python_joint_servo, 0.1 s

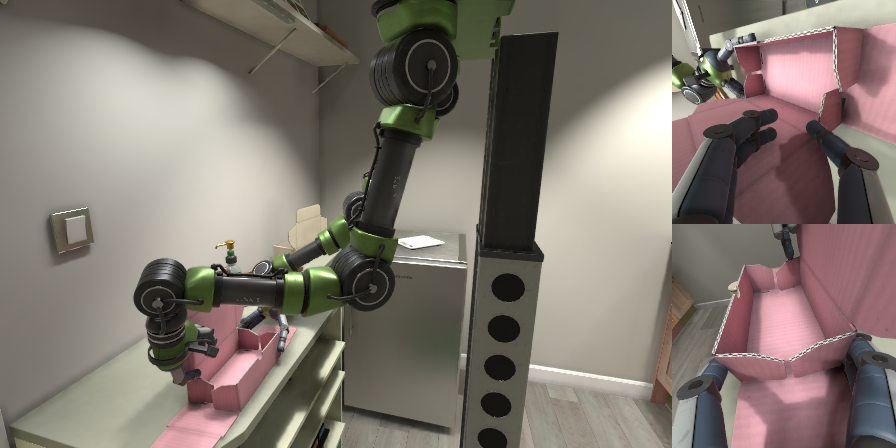R joints -23 26 35 64 -99 -13, 448 170 34, -3 89 -45, 100 0 -6, 118, tips 0 -67 148, 12 67 148, -12 69 148. L joints 35 8 92 11 -97 -121, 469 352 103, 12 -74 -66, 8 68 -73, 32, tips 0 34 149, 12 -15 147, -12 -15 146. Torso joints 756. Base. Camera -12 924 540, 31 -92 -23, -95 -31 0
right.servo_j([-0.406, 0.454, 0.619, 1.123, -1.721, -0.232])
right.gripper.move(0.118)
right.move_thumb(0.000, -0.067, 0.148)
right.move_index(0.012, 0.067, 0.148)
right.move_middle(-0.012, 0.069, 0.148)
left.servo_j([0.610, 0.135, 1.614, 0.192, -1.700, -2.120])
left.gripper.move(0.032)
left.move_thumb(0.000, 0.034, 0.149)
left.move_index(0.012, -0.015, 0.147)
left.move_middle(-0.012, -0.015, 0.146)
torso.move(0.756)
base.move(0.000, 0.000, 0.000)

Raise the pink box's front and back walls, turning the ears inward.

right.servo_j([-0.406, 0.471, 0.581, 1.122, -1.724, -0.239])
right.gripper.move(0.103)
right.move_thumb(0.000, -0.045, 0.152)
right.move_index(0.012, 0.048, 0.153)
right.move_middle(-0.012, 0.045, 0.153)
left.servo_j([0.596, 0.161, 1.638, 0.150, -1.720, -2.081])
left.gripper.move(0.027)
left.move_thumb(0.000, 0.026, 0.148)
left.move_middle(-0.012, -0.015, 0.147)
